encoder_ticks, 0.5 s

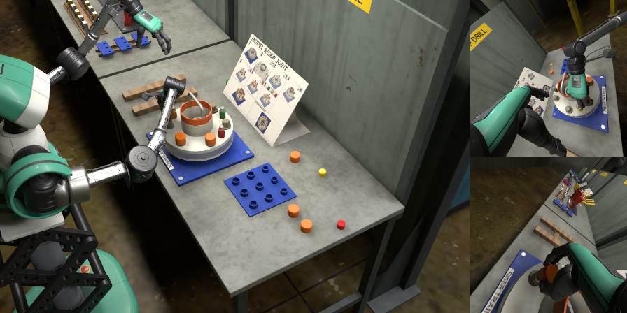R joints 85 3 -64 59 87 -74 -35, 556 124 994, 1 0 -100, 9 100 0, 30, tips 15 25 124, 24 67 125, 7 72 125, -10 43 55, -22 42 51. L joints 90 32 -25 69 72 -109 -24, 577 250 1209, 0 1 -100, -65 76 1, 96, tips 15 12 123, 23 -106 124, 7 -106 125, -10 -40 66, -22 -39 60. Torso joints 248. Base. Camera 60 -1308 2220, 35 63 -70, 87 -49 -1
3018,2081,1315,2716,3038,1210,1645,30,15,25,124,24,67,125,7,72,125,-10,43,55,-22,42,51,3074,2415,1758,2828,2864,813,1780,96,15,12,123,23,-106,124,7,-106,125,-10,-40,66,-22,-39,60,248,0,0,2048

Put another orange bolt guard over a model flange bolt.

3010,2087,1312,2730,3033,1214,1652,15,16,41,120,23,63,124,6,62,121,-10,43,56,-22,41,51,3074,2415,1758,2828,2864,813,1780,96,16,12,123,24,-106,124,7,-107,125,-10,-40,66,-21,-39,60,248,0,0,2048
